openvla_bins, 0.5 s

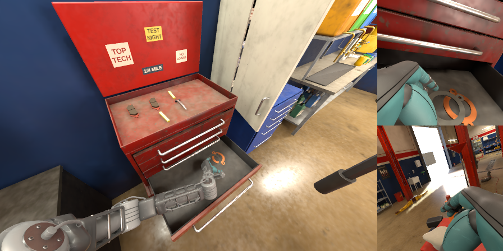R 586 396 111, 67 5 74, 68 37 -64, 96, tips 15 -12 123, 21 106 124, 4 106 125, -13 107 122. L 163 245 783, 63 16 76, 56 59 -58, 63, tips 15 6 124, 15 -100 126, 6 -44 74, -10 -40 66. Base. Head 38 45. Camera 860, 0 -71 -71

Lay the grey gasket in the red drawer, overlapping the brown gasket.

128 128 128 128 128 128 255 128 128 128 128 128 128 128 128 128 128 128 128 96 114 56 136 138 119 191 128 133 127 128 123 126 128 128 128 128 128 128 128 128 128 128 128
